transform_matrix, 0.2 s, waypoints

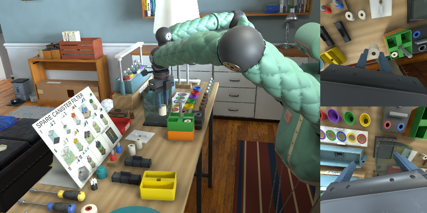R 641 -476 247, 0 0 -100, 0 100 0, 110. L 687 -132 219, 0 0 -100, -75 -67 0, 32. Base. Camera 755 1066 717, -4 -92 -39, -100 7 -5
right matrix: -1.000 0.000 -0.002 0.641 0.000 1.000 0.002 -0.476 0.002 0.002 -1.000 0.247; gripper: 0.110
left matrix: 0.666 -0.746 0.003 0.687 -0.746 -0.666 0.003 -0.132 0.000 -0.005 -1.000 0.219; gripper: 0.032
base: 0.000 0.000 0.000

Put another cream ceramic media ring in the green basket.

right matrix: -1.000 0.000 -0.001 0.640 0.000 1.000 0.001 -0.476 0.001 0.001 -1.000 0.247
left matrix: 0.769 -0.639 0.002 0.658 -0.639 -0.769 0.000 -0.156 0.001 -0.002 -1.000 0.239; gripper: 0.028
